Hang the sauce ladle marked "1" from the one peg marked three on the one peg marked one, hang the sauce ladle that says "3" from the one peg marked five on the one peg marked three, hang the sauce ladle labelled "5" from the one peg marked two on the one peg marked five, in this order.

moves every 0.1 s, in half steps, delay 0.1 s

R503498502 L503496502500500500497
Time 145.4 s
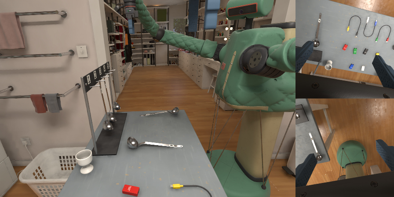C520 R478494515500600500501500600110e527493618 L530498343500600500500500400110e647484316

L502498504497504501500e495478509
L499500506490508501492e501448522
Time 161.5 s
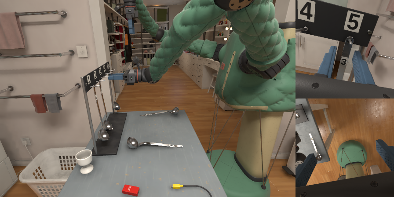C520 R478494515500600500500500600110e527493618 L451544449400500499499500600031e557471360

hold
hold
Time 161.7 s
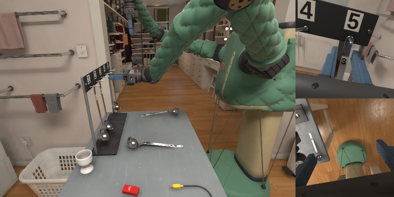C520 R478494515500600500500500600110e527493618 L451545449400500499499500600012e557471360

hold
hold
L510492503
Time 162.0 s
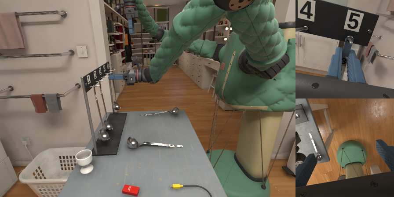C520 R478494515500600500500500600110e527493618 L451545449400500499499500600011e557471360

L519488504
L528488503
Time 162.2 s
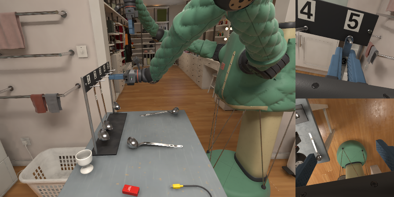C520 R477494515500600500500500600110e527493617 L452544449400500499499500600011e558471359

L540488503e503504495
L550488502e506506490
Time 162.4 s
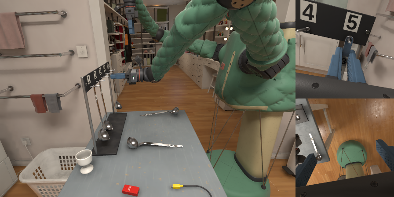C520 R478494515500600500500500600110e527493618 L455544449400500499499500600011e559470358

L552490499499500502500e510504487
L547492484e517508480
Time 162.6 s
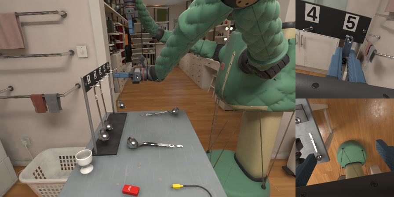C520 R478494515500600500500500600110e527493618 L461543449400500499499500600011e562470356

L540496468e527512467
L525498443e540518452
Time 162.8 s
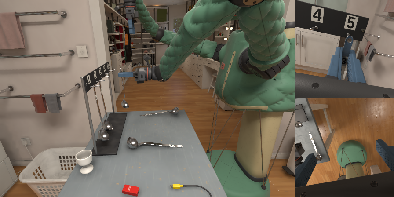C520 R478494515500600500500500600110e527493617 L465542447400500499499500600011e566471352

L513496424e554526441
L507496411e565532434
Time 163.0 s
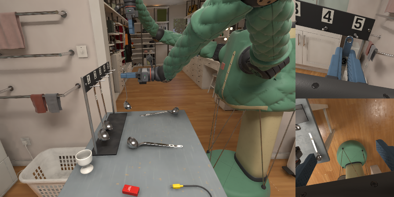C520 R478494515500600500500500600110e527493618 L467542440400500499499500600011e573473345

L504496407e569536436
L500496414e564534443
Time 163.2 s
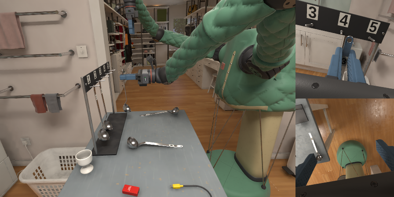C520 R478494515500600500500500600110e527493618 L468542430400500499499500600011e581476337

L496496428e548532459
L483496450e518520481
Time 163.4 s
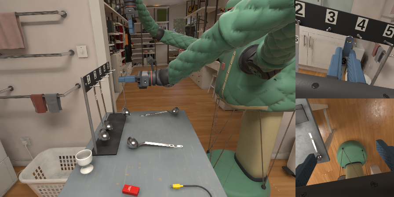C520 R478494515500600500501500600110e527493618 L467542421400500499499500600011e588480332

L469498470e494510499
L468498488e478502510
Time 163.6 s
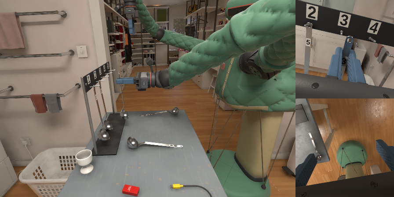C520 R478493515500600500501500600110e527493618 L465542416400500499499500600011e589481331

R502498504 L479498497e477500512
L490496501e480500509
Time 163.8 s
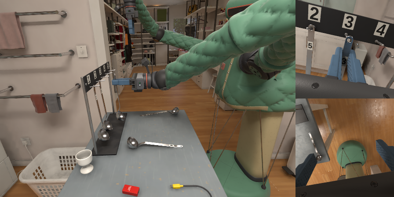C520 R477494515500600500500500600110e527493618 L461543415400500499499500600011e588481331

hold
hold
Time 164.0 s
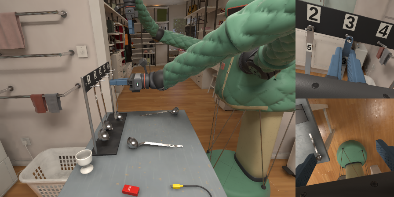C520 R478494515500600500500500600110e527493618 L460543415400500499499500600011e588481332

R502496501 L503496502
hold
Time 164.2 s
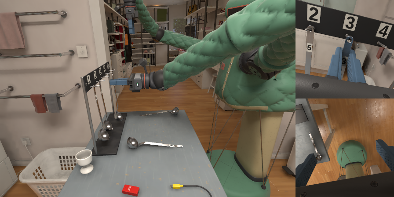C520 R478494515500600500500500600110e527493618 L460543415400500499499500600011e588481331

hold
hold
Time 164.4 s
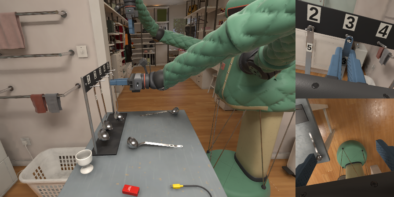C520 R477494515500600500501500600110e527493618 L460543415400500499499500600011e588481332

hold
L503496502
hold
R503498502
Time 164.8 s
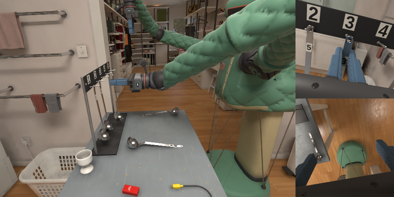C520 R478494515500600500500500600110e527493618 L460543415400500499499500600011e588481332

hold
L499496502
L492496502
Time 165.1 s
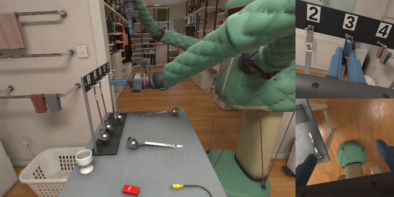C520 R478494515500600500500500600110e527493618 L460543415400500499499500600011e587481332

L485498502
L483500501
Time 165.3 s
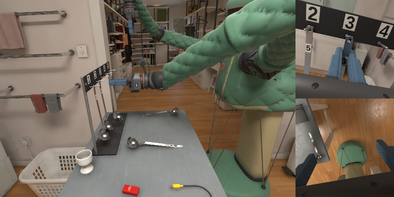C520 R478494515500600500500500600110e527493618 L458543415400500499499500600011e586481332

L480500502
L477498500500498500500
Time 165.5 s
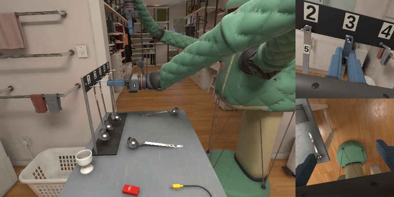C520 R477494515500600500500500600110e527493618 L456544415400500499499500600011e584480333

L478500501
L480500502
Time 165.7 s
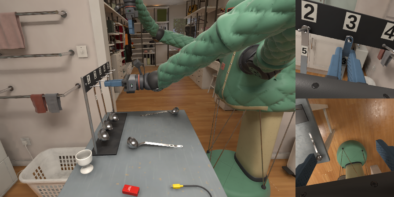C520 R477494515500600500500500600110e527493618 L453544414400500498498500600011e582480335

L489500503
hold
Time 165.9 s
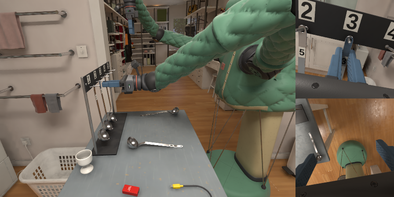C520 R477494515500600500500500600110e527493618 L451544415400500498498500600011e581480336

L502496501
hold
hold
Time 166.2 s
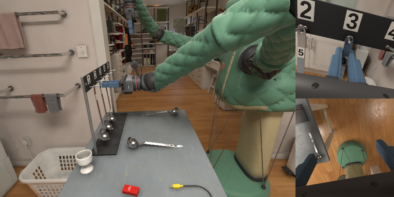C520 R478494515500600500500500600110e527493618 L451544415400500498498500600011e581480336

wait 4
L503496499500500500520
hold
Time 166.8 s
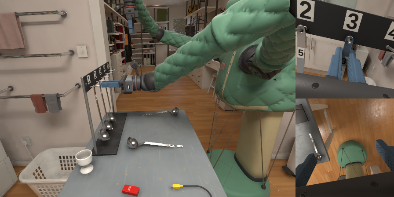C520 R478494515500600500501500600110e527493618 L451544415400500498498500600011e581480336

hold
hold
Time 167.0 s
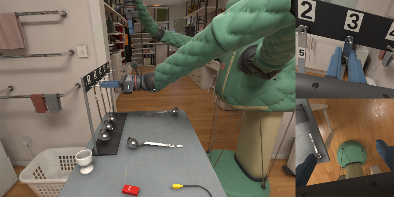C520 R478494515500600500500500600110e527493618 L451545414400500498498500600031e581480336

hold
hold
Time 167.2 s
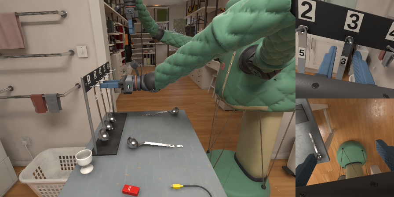C520 R478494515500600500500500600110e527493618 L451544414400500498498500600031e581480336

hold
hold
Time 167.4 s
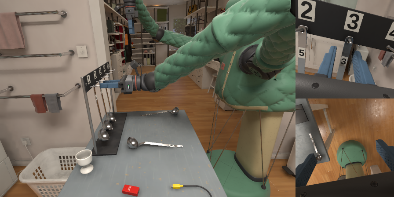C520 R478494515500600500500500600110e527493618 L451544414400500498498500600031e581480336

hold
L512494503
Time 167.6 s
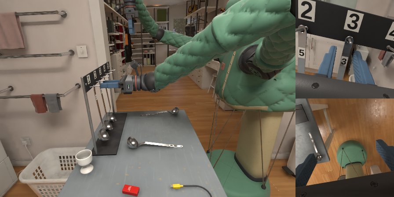C520 R478494515500600500500500600110e527493618 L451545414400500498498500600031e581480336

L524494503
L540494503
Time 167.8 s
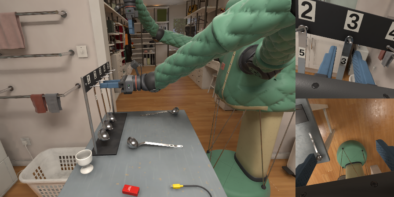C520 R477494515500600500500500600110e527493618 L453544414400500498498500600031e583480335

L552492499
L553492485
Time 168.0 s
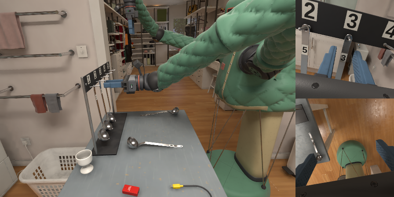C520 R478494515500600500500500600110e527493618 L457544414400500498498500600031e586481332

L544490470
L526488453
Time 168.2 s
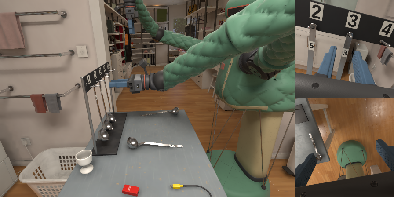C520 R478494515500600500500500600110e527493618 L463543412400500498498500600031e592483329

L514484438e556536461
L506486443
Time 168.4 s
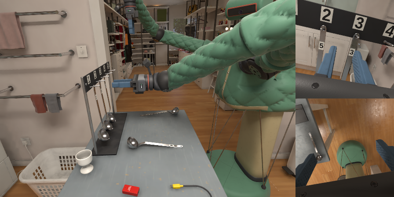C520 R478494515500600500500500600110e527493618 L465542406400500498498500600031e599486324

L502488454
L495494474
